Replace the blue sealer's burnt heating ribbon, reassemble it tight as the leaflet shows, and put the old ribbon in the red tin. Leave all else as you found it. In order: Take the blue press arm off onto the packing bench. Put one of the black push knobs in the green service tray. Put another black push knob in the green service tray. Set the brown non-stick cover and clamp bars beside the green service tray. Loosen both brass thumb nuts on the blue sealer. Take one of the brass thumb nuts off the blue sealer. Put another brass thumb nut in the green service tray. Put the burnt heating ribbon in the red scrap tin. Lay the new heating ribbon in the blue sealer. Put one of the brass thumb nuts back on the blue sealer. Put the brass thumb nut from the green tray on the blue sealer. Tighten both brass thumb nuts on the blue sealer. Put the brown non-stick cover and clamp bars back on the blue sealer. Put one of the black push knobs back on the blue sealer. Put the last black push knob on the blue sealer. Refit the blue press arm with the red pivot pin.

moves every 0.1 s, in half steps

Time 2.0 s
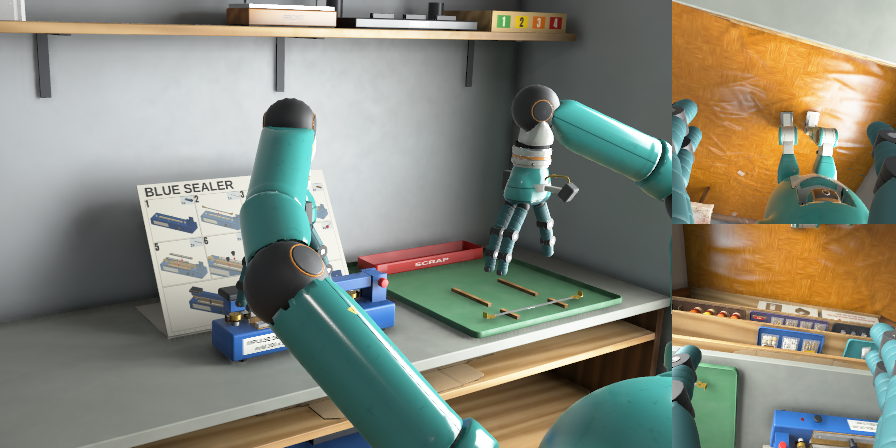C514 R573588552500600499429499430126t500425646i512574647m488574647e640564553 L482593518500600499572501570126t500575645i512426647m488426647e486569452

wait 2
R500502500 L500502500
Re503494505 Le497492495
Re506488505 Le495488493
Re507484504 Le495486493
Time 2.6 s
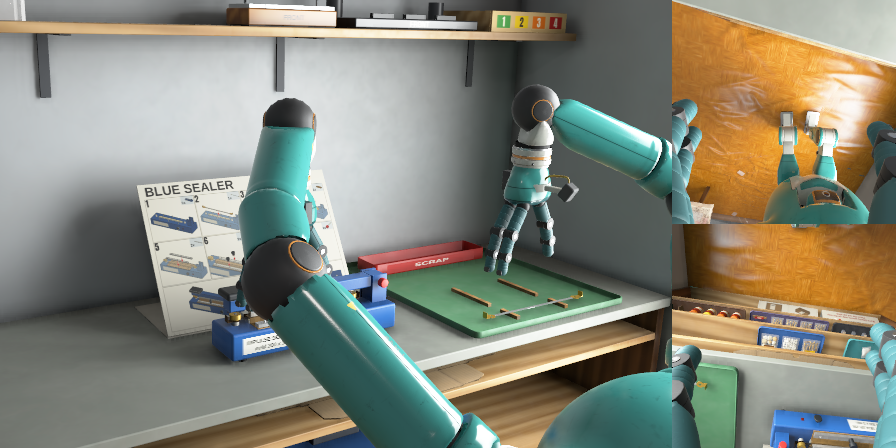C514 R573588552500600499429499430126t500425646i512574647m488574647e641562554 L483593518500600499572501570126t500575645i512426647m488426647e486567452

R499502501e507482504 Le494484492
Re510478504 L499502501e492480491
Re510474504 Le492478491
R500502500e510474504 Le494476489
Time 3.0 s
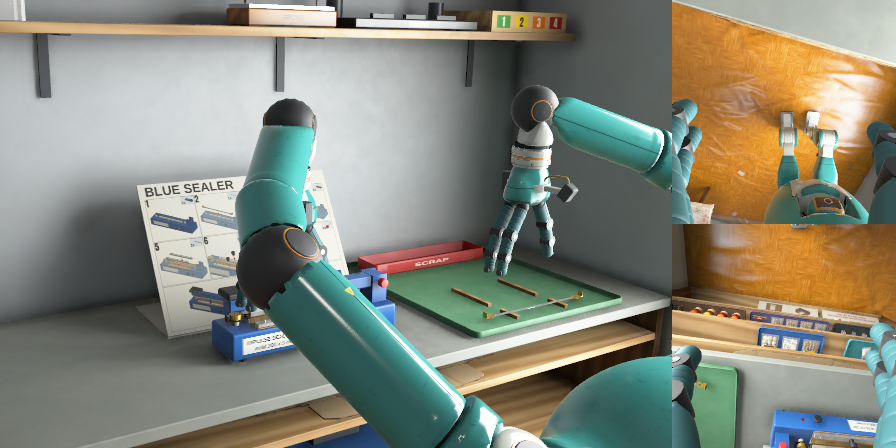C514 R573589552500600499429499430126t500425646i512574647m488574647e643558555 L482593519500600499572501570126t500575645i512426647m488426647e484563450

Re510472504 L500502500e494476489
Re510470504 Le492476491
Re510468504 Le492474491
Re509468502 Le494472492
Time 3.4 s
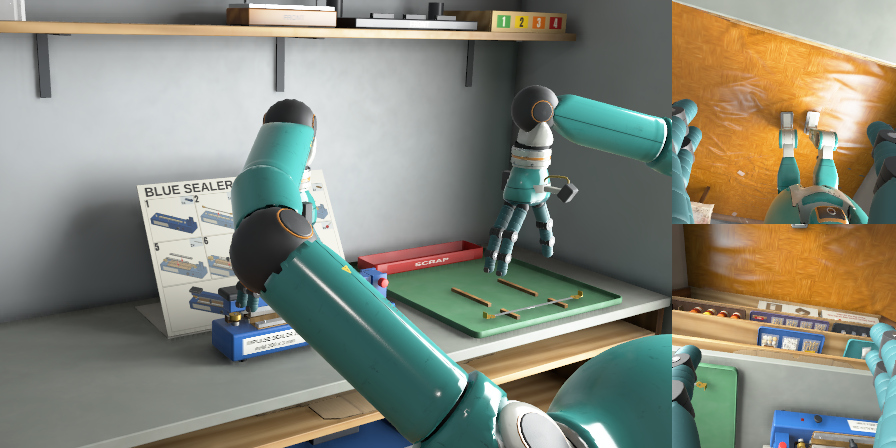C514 R573589552500600499429499430126t500425646i512574647m488574647e645551555 L483593518500600499572501570126t500575645i512426647m488426647e483558448

Re509468502 Le494472492
Re509468502 Le495472493
Re507466501 Le495472493
Re506464500 Le497472495
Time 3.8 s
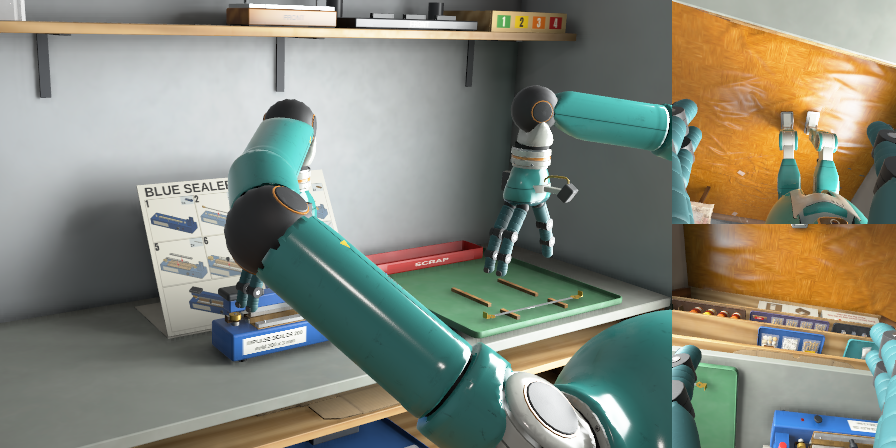C514 R573589552500600499428499430126t500425646i512574647m488574647e647544556 L482593518500600499572501570126t500575645i512426647m488426647e482552446

Re506464500 Le497470495
Re506462500 Le497470495
R499500501e504462498 L499498501e498470496
Re503466497 Le500472497
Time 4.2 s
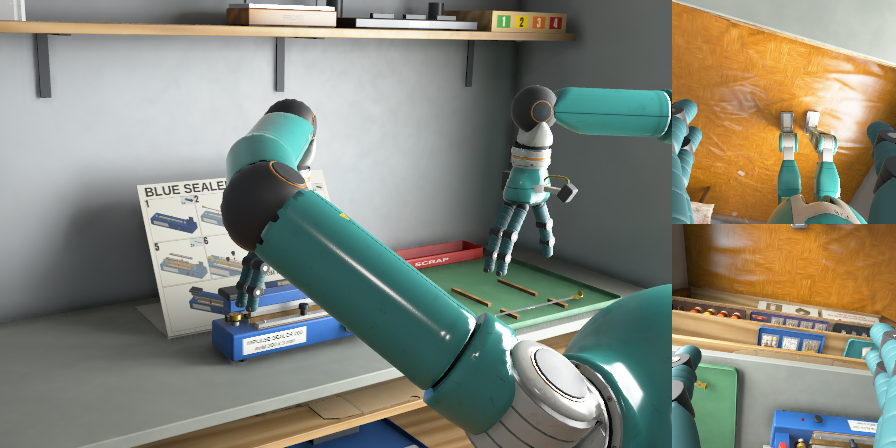C514 R573589552500600499428499430126t500425646i512574647m488574647e648536555 L482593518500600499572501570126t500575645i512426647m488426647e481545445

R500498500e503474497 L500500500e500478497
Re503480497 Le500484497
Re501484499 Le501486499
L500496500
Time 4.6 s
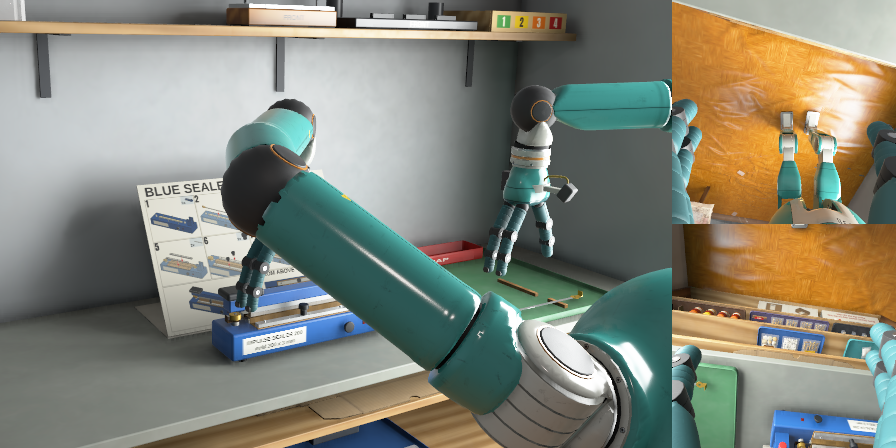C514 R573589552500600499428499430126t500425646i512574647m488574647e648531555 L482593518500600499572501570126t500575645i512426647m488426647e482541444

hold
hold
hold
L500498500
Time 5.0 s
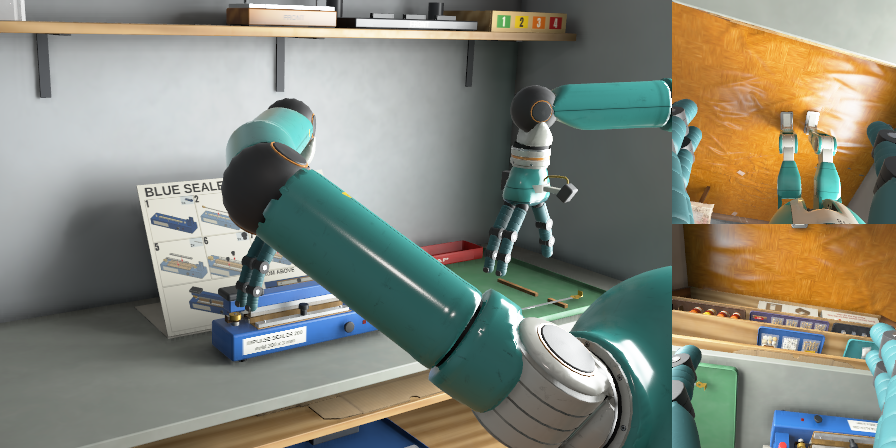C514 R573589552500600499428499430126t500425646i512574647m488574647e648531555 L482593518500600499572501570126t500575645i512426647m488426647e482541444

Re500490497 L500500500e500494500
R500500500 L500502500e500490500
Re500482497 Le501488499
R500504500e497480497 Le500486500
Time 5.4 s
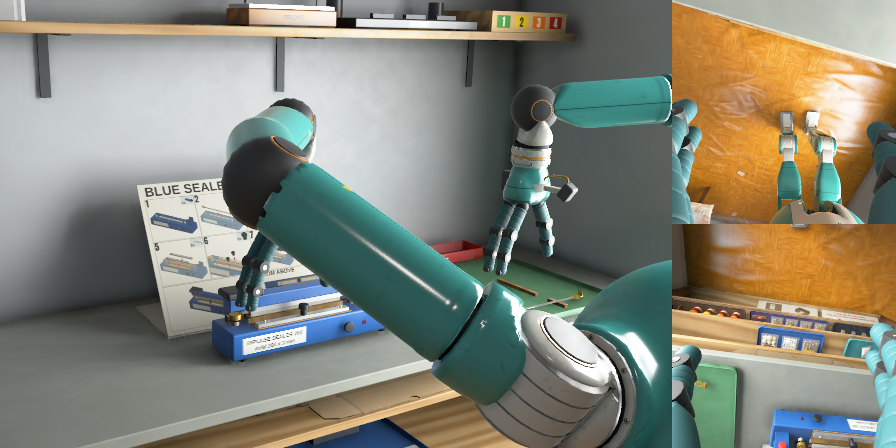C514 R573589552500600499428499430126t500425646i512574647m488574647e648528554 L482593518500600499572501570126t500575645i512426647m488426647e482539444

Re497472495 L500502500e503480500
Re497466492 Le506476500
Re497464492 Le506476500
Re495460490 Le507474501
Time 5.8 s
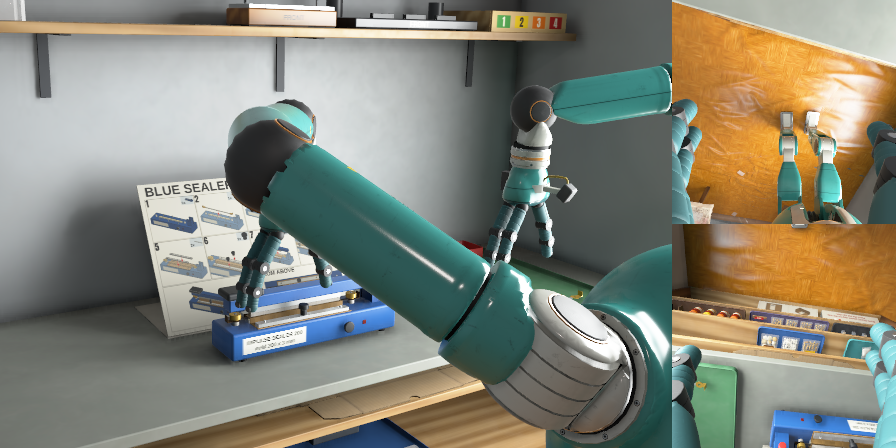C514 R573589552500600499428499430126t500425646i512574647m488574647e648521553 L482593518500600499572501570126t500575645i512426647m488426647e483534444

R500502500500498500500e492456488 Le509472502
R500502500e491458486 Le511474502
Re492462488 Le513476504
R500500500e494474497 L500502500e513480504
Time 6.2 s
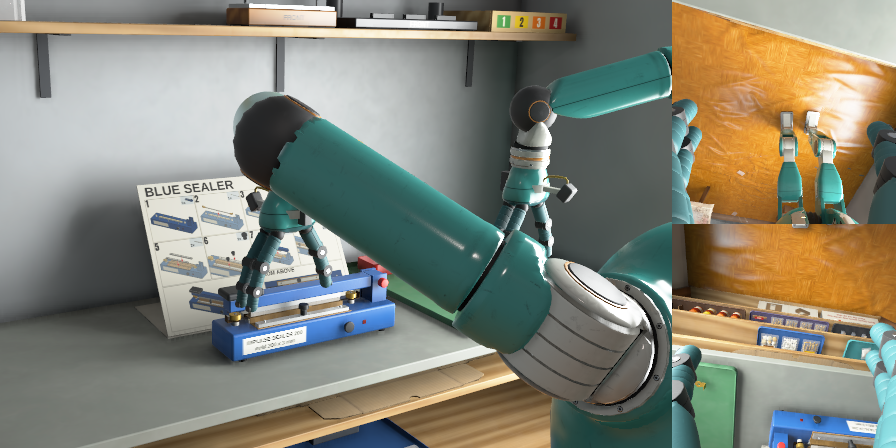C514 R573589552500600499429500430126t500425646i512574647m488574647e646512550 L483594518500600499572501570126t500575645i512426647m488426647e485529444

R500498500e499486504 L499498501e514480502
Re500496506 L500498500e514484502
R501498501e502502507 Le511490502
L500494500
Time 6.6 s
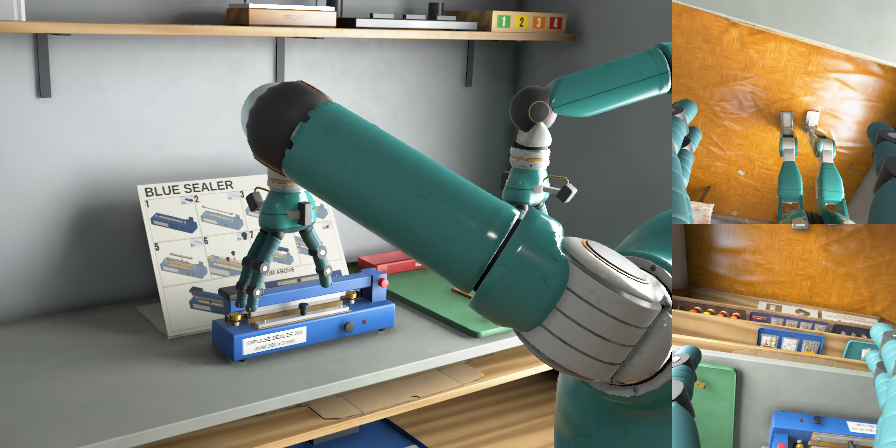C514 R573589552501600499429499430126t500425646i512574647m488574647e645511551 L482593518501600499572501570126t500575645i512426647m488426647e488525445

R500496500
hold
hold
L500494500
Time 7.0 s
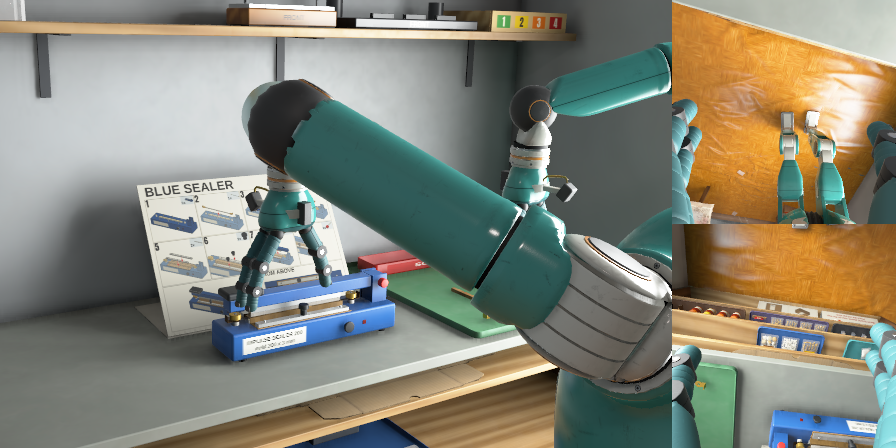C514 R573589552500600499429499430126t500425646i512574647m488574647e646511551 L482593519500600499572500570126t500575645i512426647m488426647e488525445

hold
hold
B502499501
B509494502
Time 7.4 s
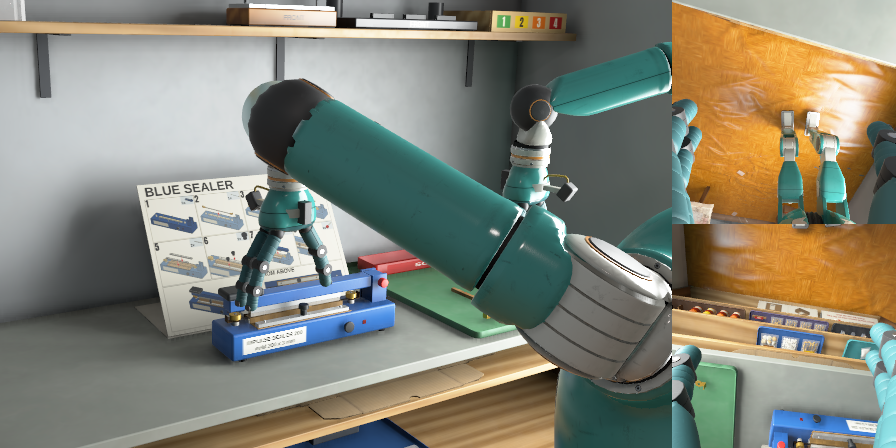C514 R573588552500600499429499430126t500425646i512574647m488574647e646511552 L482593518500600499571500570126t500575645i512426647m488426647e488525445

B520488505
B530482508
B539477510
B546473512
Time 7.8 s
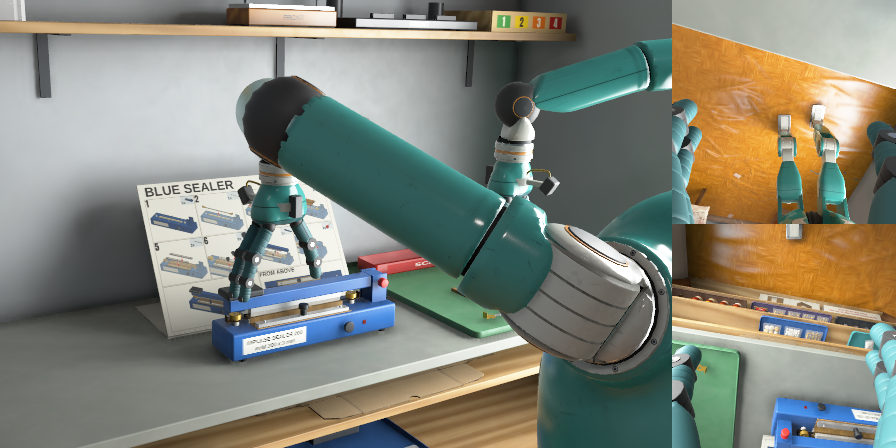C514 R568588565500600499430499428126t500425646i512574647m488574647e640511566 L478593529500600499570500571126t500575645i512426647m488426647e485525456

B551470513
B554467515
B556467515
B556467515
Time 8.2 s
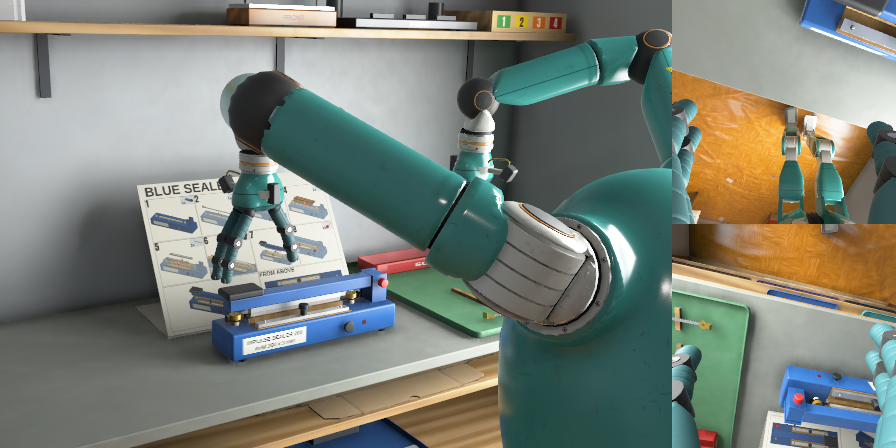C514 R556588590500600499434499425126t500425646i512574647m488574647e628511594 L468593550500600499567500574126t500575645i512426647m488426647e478525477

B553469513
B548472512
B541476511
B533480509
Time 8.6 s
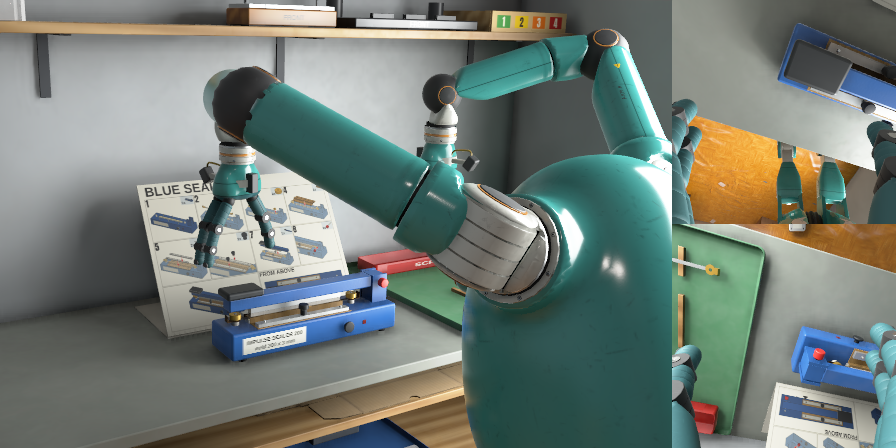C514 R544589613500600499437499423126t500425646i512574647m488574647e617511618 L457593569500600499564501577126t500575645i512426647m488426647e471525496

B524485507
B514491504
hold
hold
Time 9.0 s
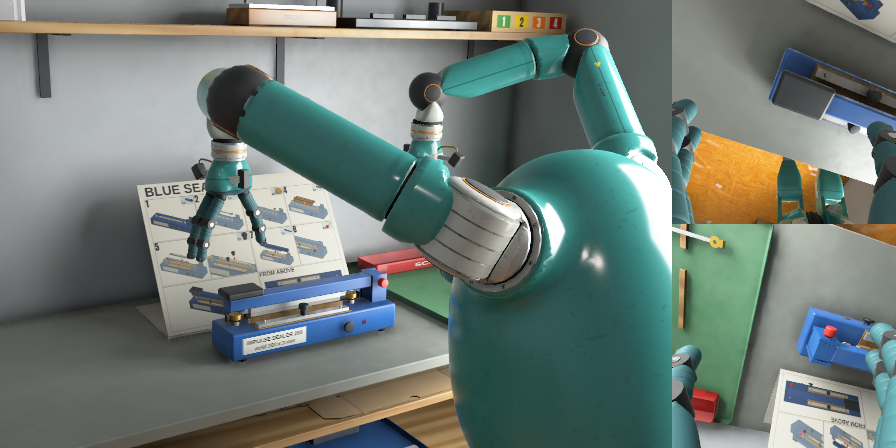C514 R540589620500600498438499422126t500425646i512574647m488574647e612511627 L454593576501600499563501578126t500575645i512426647m488426647e469525503

hold
hold
hold
hold
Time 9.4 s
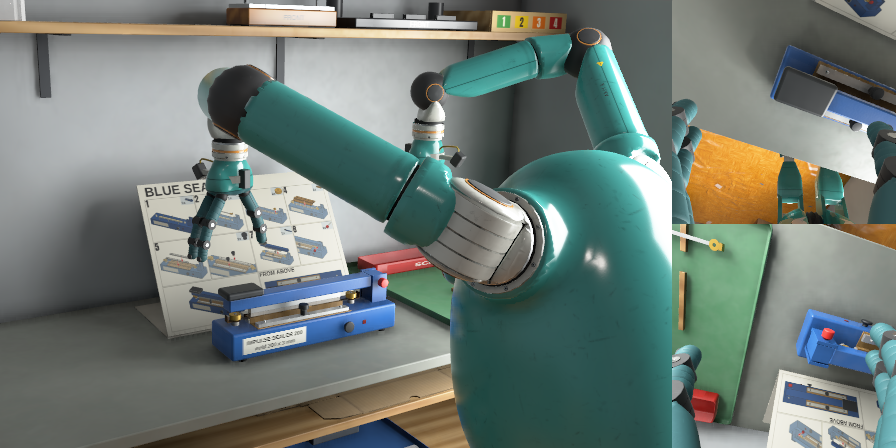C514 R540588619500600499438499422126t500425646i512574647m488574647e613511626 L454593575500600499563500578126t500575645i512426647m488426647e469525502

hold
hold
hold
hold
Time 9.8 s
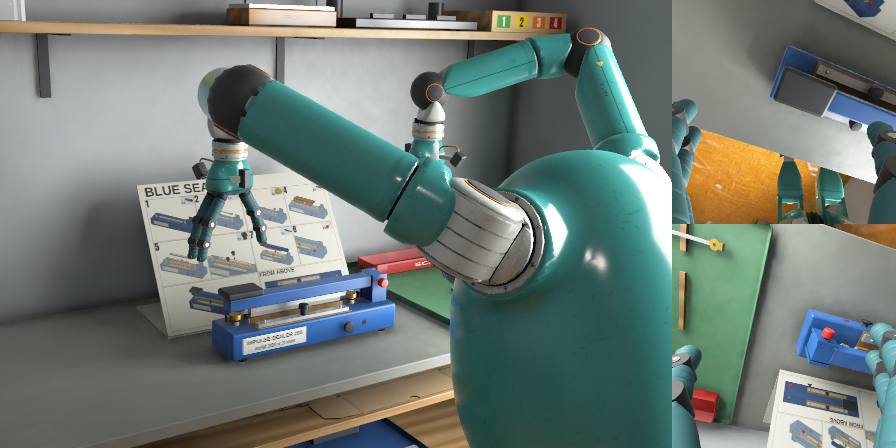C514 R540588619500600499438499422126t500425646i512574647m488574647e613510626 L454593575500600499563500578126t500575645i512426647m488426647e469525502

Rt500506500i500494500m500494500 L512508511500484500500t500494500i500506500m500506500
Rt500512500i500488500m500488500 L527516519500466500500t500488500i500512500m500512500
L546526534500444500500t500488500i500512500m500512500
Rt500510499i500490499m500490499 L561536545500424500500t500490500i500511500m500511500
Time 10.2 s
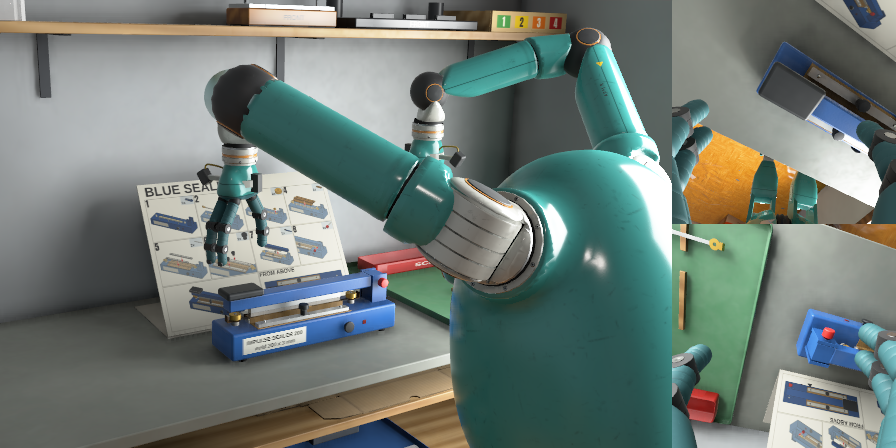C514 R540588619500600499438499422111t500435646i512563647m488563647e613510627 L460596579500600499542501591111t500565646i512437647m488437647e470525506

Rt500507500i500489500m500489500 L571542552500412500500t500493500i500511500m500511500
Rt500506500i500489500m500489500 L572542554501408501500t500495500i500511500m500511500e535492557
Rt500505500i500488500m500488500 L571542552503410500500t500495500i500511500m500511500e539492559
Rt500506500i500489500m500489500 L562538546501418499500t500494500i500511500m500511500
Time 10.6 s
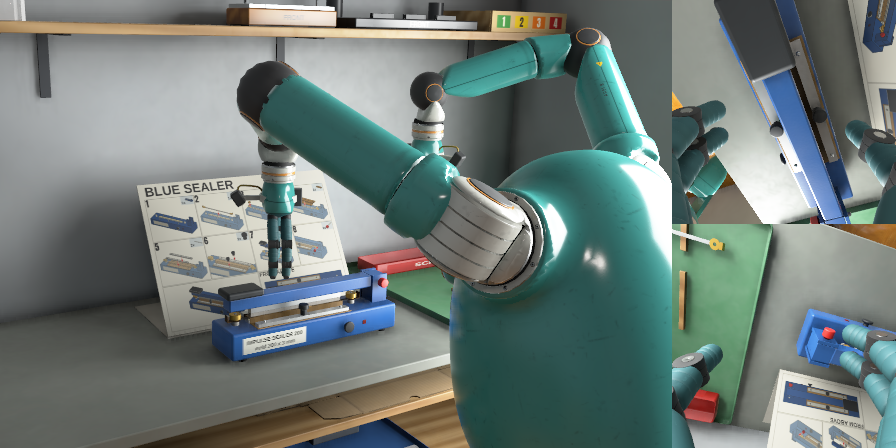C514 R540588619500600499438499422091t500443646i512551647m488551647e613510626 L475606590500600500477500597091t500557646i512449647m488449647e477524519

Rt500507500i500488500m500488500 L547528535501438499500t500493500i500511500m500511500
Rt500508500i500488500m500488500 L531518523500458500500t500492500i500511500m500511500
Rt500509500i500488500m500488500 L514508509500480500500t500491500i500512500m500512500
Rt500509500i500488500m500488500 Lt500491500i500512500m500512500
